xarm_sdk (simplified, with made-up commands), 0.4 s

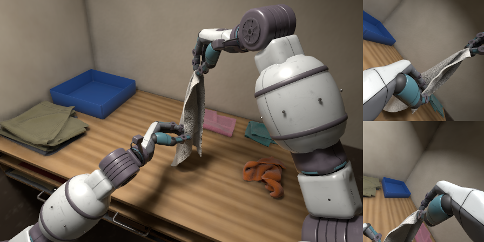R 732 -95 433, 25 27 -93, 65 66 37, 0, tips 29 50 152, 31 71 155, 6 53 150. L 667 -86 217, 61 -78 -15, -78 -62 0, 9, tips 22 -41 153, 30 -70 155, 6 -71 154. Base. Camera 118 -246 683, 77 25 -58, 36 -93 9
right.set_servo_cartesian([732.3, -95.2, 433.5, 158.2, -0.5, 135.4])
right.set_gripper_position(0)
right.move_thumb(29.5, 50.3, 152.4)
right.move_index(30.8, 70.8, 154.9)
right.move_middle(6.2, 53.4, 149.6)
left.set_servo_cartesian([666.7, -85.6, 217.5, 178.7, -81.6, -50.4])
left.set_gripper_position(62)
left.move_thumb(21.9, -41.5, 153.3)
left.move_index(30.0, -69.8, 155.0)
left.move_middle(6.0, -71.4, 154.4)
base.move(0.0, 0.0, 0.0)

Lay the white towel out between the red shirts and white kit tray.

right.set_servo_cartesian([732.3, -95.3, 433.8, 158.3, -0.5, 135.4])
right.move_thumb(26.2, 81.3, 137.3)
right.move_index(28.7, 47.9, 144.8)
right.move_middle(6.7, 51.8, 148.4)
left.set_servo_cartesian([666.7, -85.5, 217.7, 178.7, -81.6, -50.4])
left.set_gripper_position(0)
left.move_thumb(21.5, -49.7, 153.4)
left.move_index(30.0, -60.4, 154.1)
left.move_middle(6.0, -63.3, 154.5)
base.move(0.0, -0.1, 0.0)
